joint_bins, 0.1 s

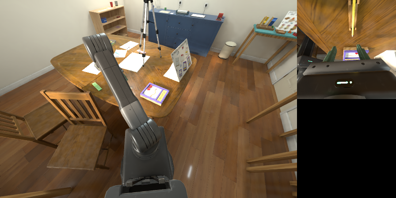R joints -30 61 61 -18 84 -28, 598 162 109, -21 -48 -85, 90 -43 2, 65. Torso joints 440. Base. Camera -93 -4 725, 61 -5 -79, -8 -100 0

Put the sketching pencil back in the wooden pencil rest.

128 120 137 130 122 128 218 128 128 128 128
